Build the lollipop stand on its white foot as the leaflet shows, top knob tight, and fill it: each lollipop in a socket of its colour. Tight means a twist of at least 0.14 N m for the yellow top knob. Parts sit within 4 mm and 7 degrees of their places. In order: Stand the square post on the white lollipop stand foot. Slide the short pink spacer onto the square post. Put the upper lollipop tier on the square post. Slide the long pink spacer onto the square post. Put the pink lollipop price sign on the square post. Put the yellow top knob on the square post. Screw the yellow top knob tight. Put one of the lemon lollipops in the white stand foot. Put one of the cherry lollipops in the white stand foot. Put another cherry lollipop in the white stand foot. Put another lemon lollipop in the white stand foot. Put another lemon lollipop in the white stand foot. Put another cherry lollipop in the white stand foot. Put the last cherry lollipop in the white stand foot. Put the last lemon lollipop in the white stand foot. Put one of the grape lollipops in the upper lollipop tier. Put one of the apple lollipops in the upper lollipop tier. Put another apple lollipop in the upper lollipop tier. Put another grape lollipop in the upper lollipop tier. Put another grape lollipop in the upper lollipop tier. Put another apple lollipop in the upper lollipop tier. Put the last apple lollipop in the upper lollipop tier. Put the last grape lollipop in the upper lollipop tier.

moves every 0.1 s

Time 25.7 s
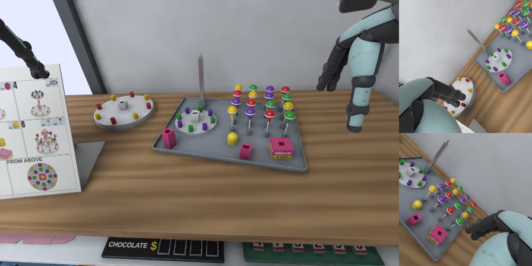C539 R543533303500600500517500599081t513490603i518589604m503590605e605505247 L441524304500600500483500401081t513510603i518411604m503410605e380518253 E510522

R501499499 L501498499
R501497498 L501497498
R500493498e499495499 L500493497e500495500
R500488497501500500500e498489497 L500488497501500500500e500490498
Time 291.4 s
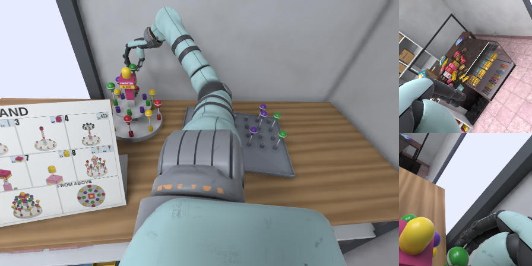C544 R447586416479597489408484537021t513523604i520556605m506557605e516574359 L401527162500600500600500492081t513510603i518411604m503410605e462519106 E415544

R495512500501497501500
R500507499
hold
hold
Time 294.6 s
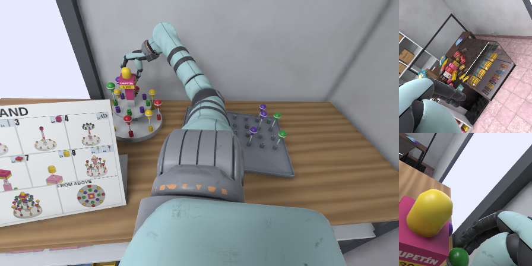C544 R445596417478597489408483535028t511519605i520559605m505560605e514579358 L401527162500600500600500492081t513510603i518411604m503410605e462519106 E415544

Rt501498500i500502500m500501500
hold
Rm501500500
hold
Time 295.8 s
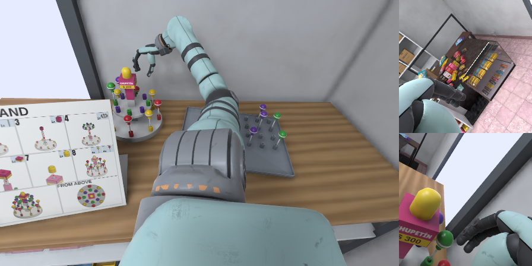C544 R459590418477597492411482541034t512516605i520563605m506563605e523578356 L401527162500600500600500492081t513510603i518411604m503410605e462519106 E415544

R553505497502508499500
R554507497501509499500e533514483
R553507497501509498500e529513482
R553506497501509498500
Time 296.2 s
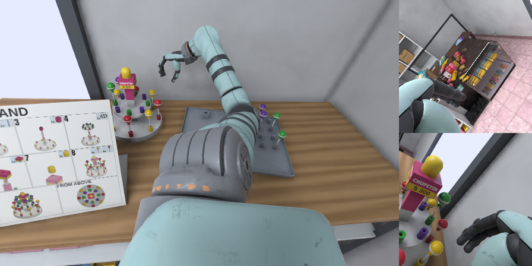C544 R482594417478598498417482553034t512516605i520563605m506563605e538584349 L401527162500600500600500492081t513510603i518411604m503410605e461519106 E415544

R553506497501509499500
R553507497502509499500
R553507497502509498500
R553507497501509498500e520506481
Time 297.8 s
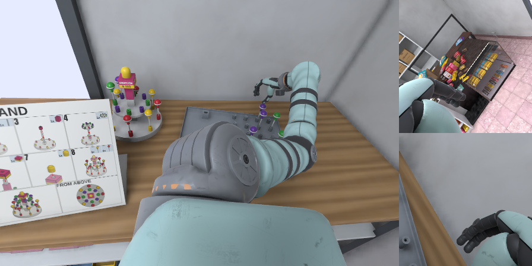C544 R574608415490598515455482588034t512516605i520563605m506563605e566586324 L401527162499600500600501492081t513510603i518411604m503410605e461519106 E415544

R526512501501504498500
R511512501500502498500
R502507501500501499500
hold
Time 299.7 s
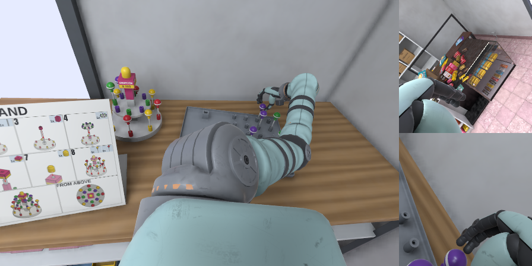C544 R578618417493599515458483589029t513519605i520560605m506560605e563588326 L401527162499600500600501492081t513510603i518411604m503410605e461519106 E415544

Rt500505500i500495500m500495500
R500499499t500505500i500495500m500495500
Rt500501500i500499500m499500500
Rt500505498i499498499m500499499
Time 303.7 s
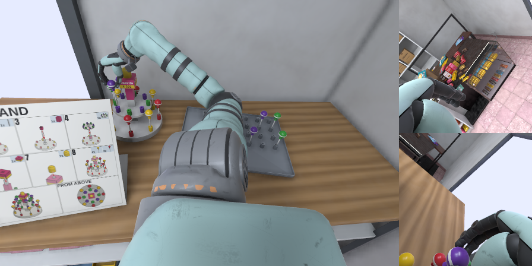C544 R437589390484599505404483521021t512523604i520556605m505557605e526580355 L401527162500600500600500492081t513510603i518411604m503410605e462519106 E415544

hold
hold
hold
hold
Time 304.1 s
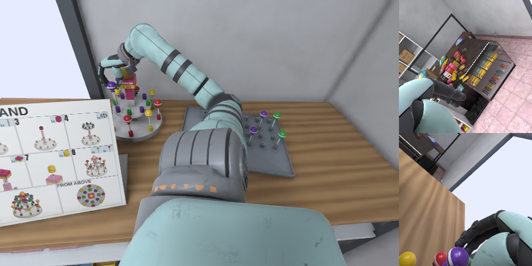C544 R437589390483598505404483521021t512523604i520556605m505557605e526581355 L401527162500600500600500492081t513510603i518411604m503410605e462519106 E415544

hold
R503498500
hold
R502498499
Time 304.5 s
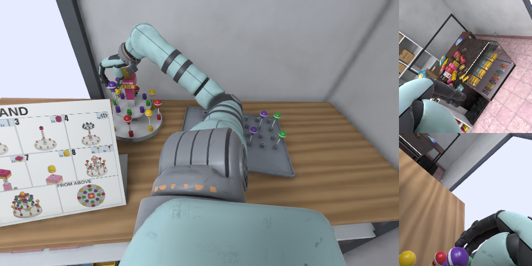C544 R438589390483598505404483521021t512523604i520556605m505557605e526581355 L401527162500600500600500492081t513510603i518411604m503410605e462519106 E415544

hold
hold
hold
R499499500
R498500501
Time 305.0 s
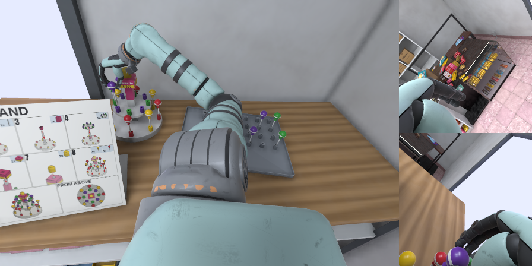C544 R437590390483598505404483521021t512523604i520556605m505557605e526581355 L401527162500600500600500492081t513510603i518411604m503410605e462519106 E415544

R498501501
R499503500
R500504499
R501504499
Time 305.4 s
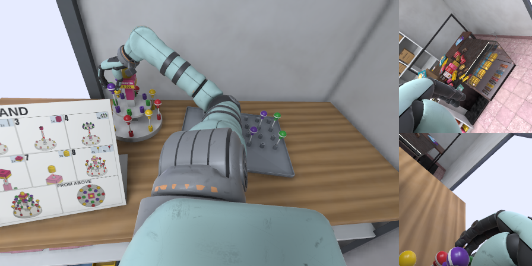C544 R436592391483598505404483521021t512523604i520556605m505557605e525582355 L401527162500600500600500492081t513510603i518411604m503410605e462519106 E415544

R502504499501500501500
R503503499501500502500
R503503499501500502500
R503504498501500502500e500511495
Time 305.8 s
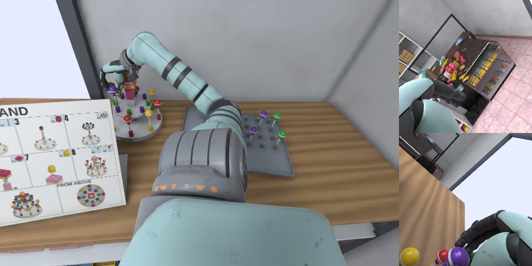C544 R437594391481598507404480521021t512523604i520556605m505557605e526584353 L401527162500600500600500492081t513510603i518411604m503410605e462519106 E415544

R503504498500500502500
R502503499500500502500t500510498
R502502499501500502500t500505499i500498499m500498499
Rt500499500i500501500m500501500
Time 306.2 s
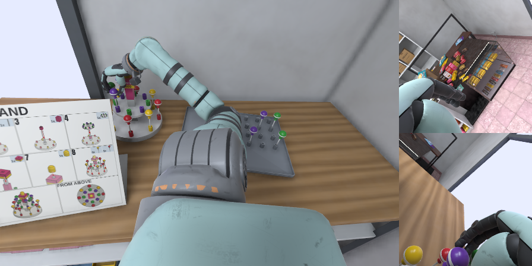C544 R438596390478597507405477521021t512523604i520557605m505557605e527588351 L401527162500600500600500492081t513510603i518411604m503410605e462519106 E415544

hold
Rt500498500i500502500m500501500
Rt500498500i500502500m500502500
Rt500497500i500503500m500503500
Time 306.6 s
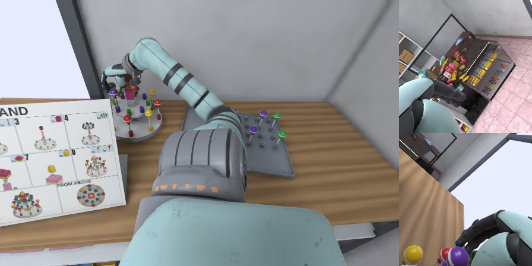C544 R438596390478597507405477521026t512520604i520559605m505559605e527589351 L401527162500600500600500492081t513510603i518411604m503410605e462519106 E415544

Rm500503500
Rm500501500
Rt501498500
hold
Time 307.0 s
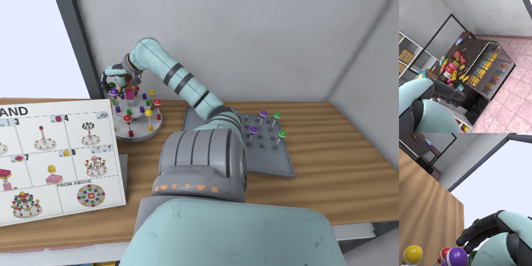C544 R438596390478597507405477521030t512518604i520561605m506561605e527589351 L401527162500600500600500492081t513510603i518411604m503410605e462519106 E415544

hold
hold
R503489499
R506480498t500498500i500502500m500502500
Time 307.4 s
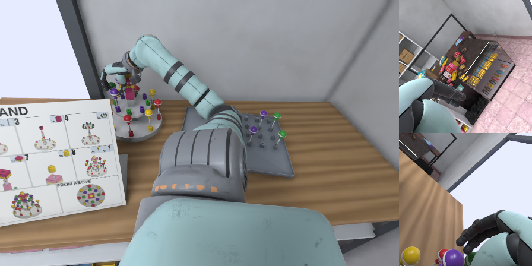C544 R438593390478597507405477521031t513517604i520561605m506561605e527588351 L401527162500600500600500492081t513510603i518411604m503410605e462519106 E415544

R512475496500501500500
R519472496500503501500t500499500i500501500
R533477495500504501500
R545485493500505501500
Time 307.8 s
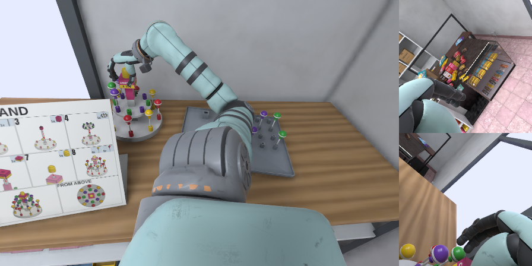C544 R449584389477597509406476526034t513516604i520563605m506563605e534583351 L401527162500600500600500492081t513510603i518411604m503410605e462519106 E415544

R551493493500506501500e534509479
R553499493500506501500e534513474
R554504493499506501500e534512470
R554506494499507501500e532513467
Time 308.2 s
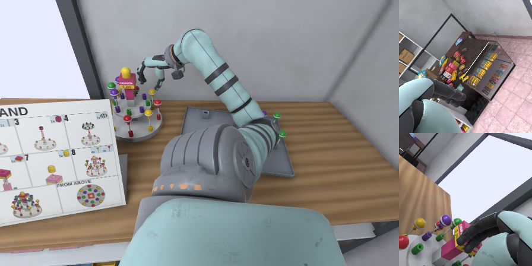C544 R472584386476596511410473535034t513516604i520563605m506563605e549588340 L401527162500600500600500492081t513510603i518411604m503410605e461519106 E415544

R553507494500507501500
R553508493500507501500
R553507493500507501500e524509463
R553507494500507501500e519509463
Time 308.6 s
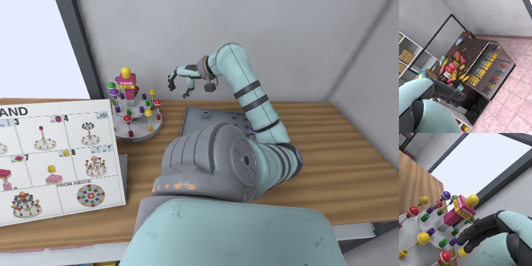C544 R495587384475596515415471544034t513516604i520563605m506563605e561593324 L401527162500600500600500492081t513510603i518411604m503410605e461519106 E415544

R552508494500507501500e517506464
R553509494500507500500e514506464
R553509494500507500500e511505467
R552508494500507501500e510503468
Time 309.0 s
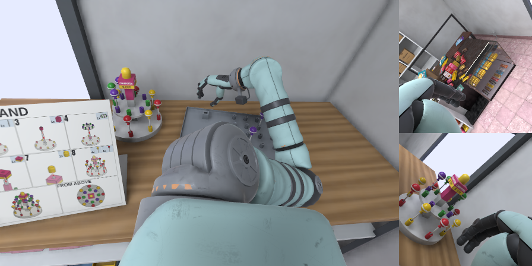C544 R518591381475595518421470553034t513516604i520563605m506563605e567596309 L401527162499600500600501492081t513510603i518411604m503410605e461519106 E415544

R552509494500507501500e508502470
R552509494500507501500e505502473
R552510494500506501500e504501476
R552512494500506501500e503501480
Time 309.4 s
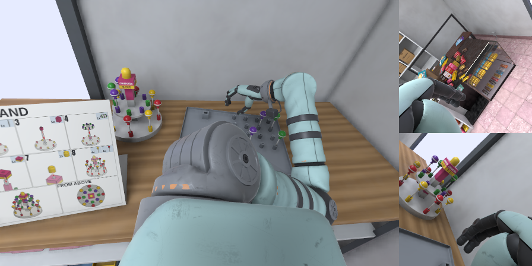C544 R541596379475595521427467560034t513516604i520563605m506563605e570597297 L401527162499600500600501492081t513510603i518411604m503410605e461519106 E415544

R550515495500507500500e501502483
R547519496501507500500e498504487
R539525497501506500500e495507491
R529529499500505500500e492511495
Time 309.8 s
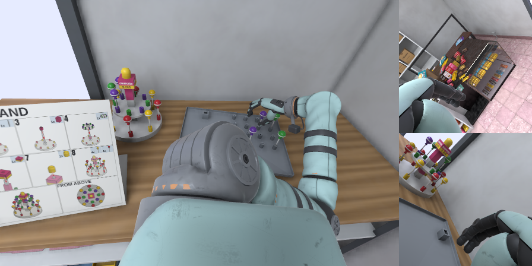C544 R560606377476594524433466566034t513516604i520563605m506563605e569599291 L401527162499600500600501492081t513510603i518411604m503410605e461519107 E415544

R515526501
R503518503500501500500
R499509502
hold
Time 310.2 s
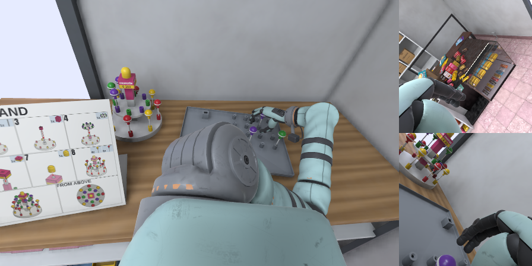C544 R562612378476594524435466567034t513516604i520563605m506563605e566603290 L401527162499600500600501492081t513510603i518411604m503410605e461519106 E415544

hold
hold
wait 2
R499500501
R498500501
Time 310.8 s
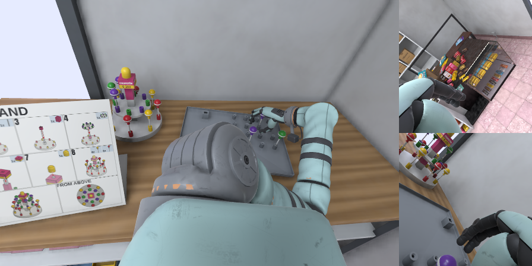C544 R562613378476594524435466567034t513516604i520563605m506563605e566603290 L401527162499600500600501492081t513510603i518411604m503410605e461519107 E415544

hold
hold
hold
R501503500500501500500
R501508501
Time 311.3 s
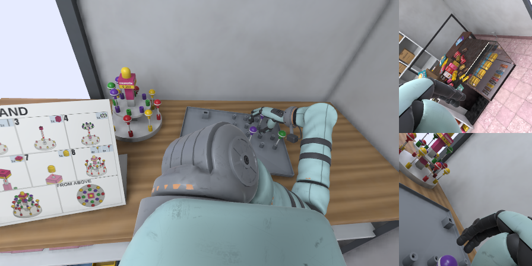C544 R562613378476594525435466568034t513516604i520563605m506563605e566603290 L401527162499600500600501492081t513510603i518411604m503410605e461519107 E415544

R500510502
R498510502500500499500t500503500i500497500m500497500
R498507502t500505500i500495500m500495500
R499504501t500505500i500495500m500495500
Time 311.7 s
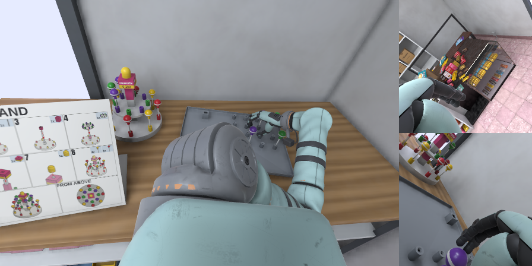C544 R562618379477594525435466568029t513518604i520560605m506560605e564605290 L401527162499600500600501492081t513510603i518411604m503410605e461519106 E415544

Rt500504500i500495500m500495500
Rt500504500i500495500m500495500
Rt500501500i500495500m500497500
Ri500499500m500499500
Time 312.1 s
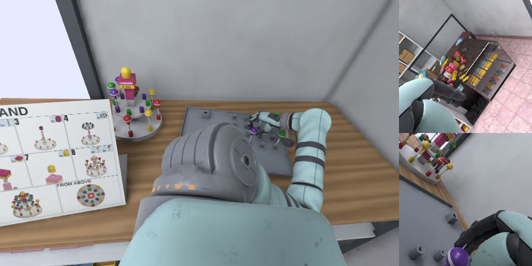C544 R562618379477594525435466568022t513521605i520555606m506556606e564606291 L401527162499600500600501492081t513510603i518411604m503410605e461519107 E415544

Rt500506499i499499499m500498499
Rt501511497i499497498m500496498
R500498501t501512497i499495499m500495498
R499490500
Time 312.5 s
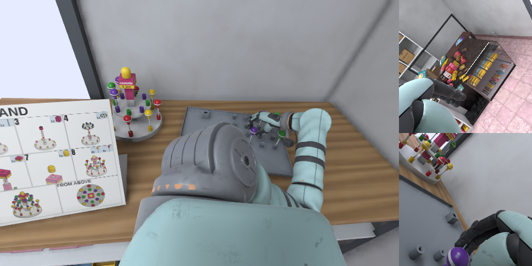C544 R562618379477594525435466568020t513523604i520555605m506556605e564605291 L401527162499600500600501492081t513510603i518411604m503410605e461519106 E415544

R498482500i499494499m499494498
R494476502e506493503
R486473505e505493506
R473474509e503495509
